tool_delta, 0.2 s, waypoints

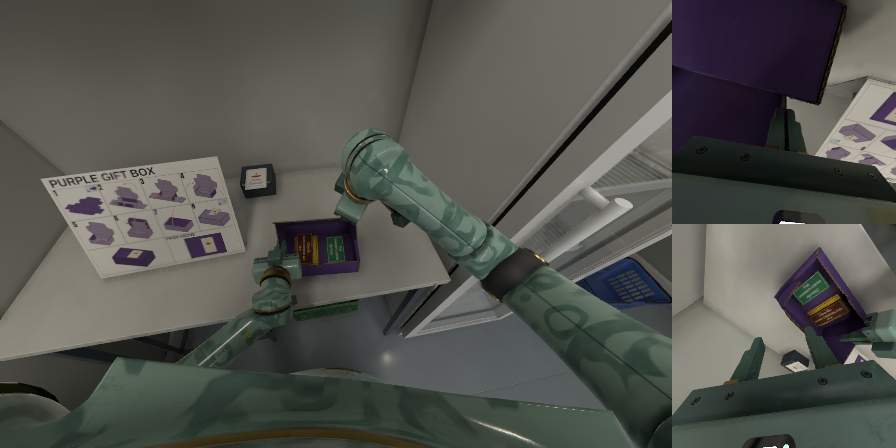R 37 370 347, -7 88 47, -48 39 -79, 56. L -154 534 348, -11 33 94, -99 3 -13, 2. Base. Head 5 52. Camera 1493, 0 78 62, 100 0 0

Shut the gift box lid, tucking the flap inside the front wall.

R458514500492503469500 L500500500500499500501 B500500500 E501500
